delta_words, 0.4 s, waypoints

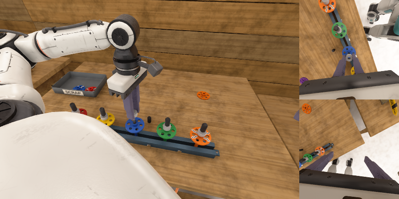R 373 222 148, 0 100 0, 66 0 -75, 128. L -56 351 325, 0 100 0, -43 0 -90, 25. Base. Head 49 42. Camera 515, 0 67 74, 100 0 0

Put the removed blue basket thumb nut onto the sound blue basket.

L down 32 tipaway 0 close 25 B500500500
